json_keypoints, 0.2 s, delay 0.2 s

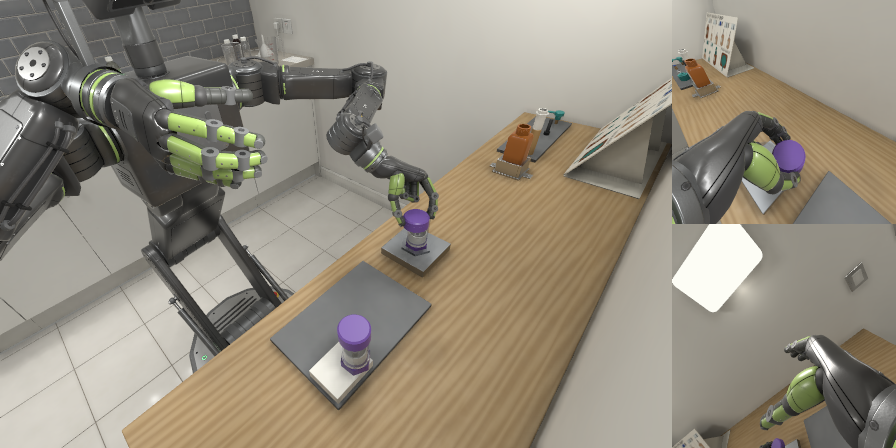R 498 -120 1314, 55 81 -22, 81 -58 -11, 96, tips 15 -12 123, 21 106 124, 4 106 125, -13 107 122, -28 104 102. L 572 181 1011, 49 -33 -81, -55 -84 1, 47, tips 14 -13 124, 24 -74 125, 6 -74 125, -10 -43 56, -22 -42 51. Base. Camera 801 -327 1452, -51 57 -64, 78 63 -7
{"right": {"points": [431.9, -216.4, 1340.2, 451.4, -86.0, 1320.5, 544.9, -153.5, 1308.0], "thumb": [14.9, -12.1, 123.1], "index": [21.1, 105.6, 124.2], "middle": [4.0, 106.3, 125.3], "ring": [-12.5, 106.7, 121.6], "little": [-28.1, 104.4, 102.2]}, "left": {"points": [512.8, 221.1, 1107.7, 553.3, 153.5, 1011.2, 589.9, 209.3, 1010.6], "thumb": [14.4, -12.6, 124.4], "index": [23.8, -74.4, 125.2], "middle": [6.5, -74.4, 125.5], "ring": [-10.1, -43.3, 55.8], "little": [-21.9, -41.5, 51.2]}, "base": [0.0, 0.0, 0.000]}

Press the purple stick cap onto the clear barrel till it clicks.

{"right": {"points": [431.7, -215.6, 1340.4, 451.3, -85.2, 1320.7, 544.8, -152.8, 1308.2], "thumb": [14.9, -12.0, 123.1]}, "left": {"points": [497.3, 265.4, 1101.8, 546.3, 207.4, 1005.3, 571.3, 252.7, 1004.6], "thumb": [15.8, -33.2, 121.5], "index": [22.6, -63.6, 123.3], "middle": [6.1, -64.6, 123.0], "ring": [-10.4, -42.7, 55.9], "little": [-21.3, -41.1, 51.6]}, "base": [0.1, 0.0, 0.000]}
